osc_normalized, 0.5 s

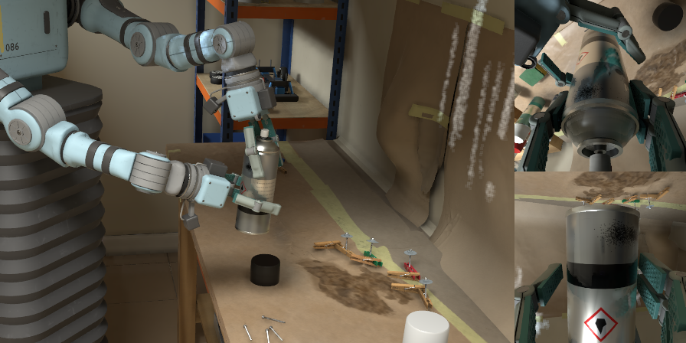R 621 77 260, 49 80 -35, -85 52 -1, 85. L 623 76 331, 33 1 -94, -25 97 -7, 65. Camera 1269 -1003 785, -49 80 -35, 84 54 5

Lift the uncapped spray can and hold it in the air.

[0.000, 0.002, 0.004, 0.004, 0.002, 0.001, 0.10, 0.000, 0.000, 0.000, 0.000, 0.000, 0.000, 0.09]
